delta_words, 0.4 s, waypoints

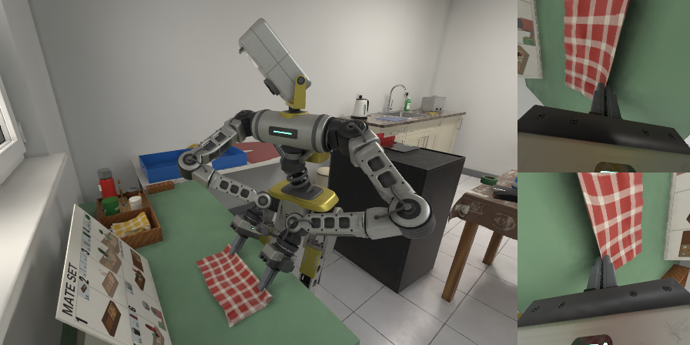R -91 571 733, -50 81 -31, -69 -59 -42, 2. L 9 571 573, -50 81 -30, 69 59 42, 2. Base. Camera 592, 0 35 94, 100 1 0

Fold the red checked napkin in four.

R away 1 tipaway 0 open 15 L right 0 open 9 B500500500
